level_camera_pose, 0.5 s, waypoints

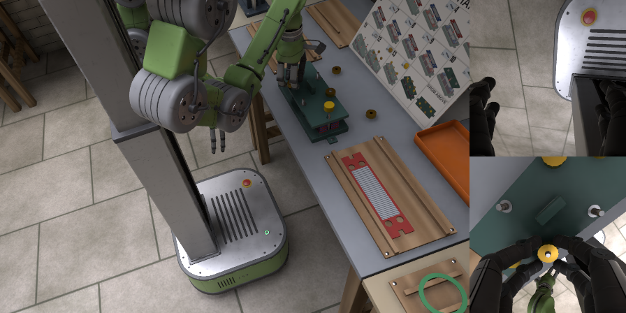R 58 712 807, 0 100 0, -40 0 -92, 13, tips 18 -15 147, 18 15 146, -18 14 146, -18 -15 147. L -251 1076 952, -27 96 5, 28 12 -95, 126, tips 18 74 147, 18 -74 147, -18 -74 147, -18 74 147. Base. Camera 1601, -12 78 61, 99 15 0
R514678452500600500460500408013t500500500i500500500m500500500r500500500 L437769488473596505528512405126t500500500i500500500m500500500r500500500 B500500500

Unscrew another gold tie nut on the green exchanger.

R514678452500600500400500502013t501499500i500499500
